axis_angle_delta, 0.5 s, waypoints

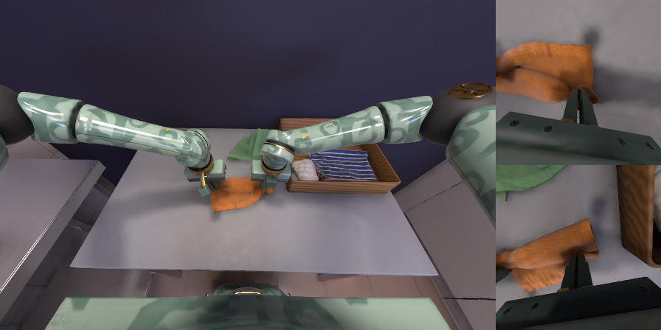R 447 -56 847, 9 9 -99, 0 -100 -9, 3. L 449 115 846, 10 -10 -99, 0 100 -10, 6. Base. Head 0 52. Camera 153 0 1338, 61 0 -79, 0 -100 0

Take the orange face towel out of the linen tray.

right position: 2.2 0.1 -2.5; rotation: 0.12 -0.96 -0.24 0.2; gripper: 0.0
left position: 2.3 0.1 -2.5; rotation: -0.39 -0.88 0.28 0.2; gripper: 0.7
base: 0.0 0.0 0.0
head: 0.1 -0.1
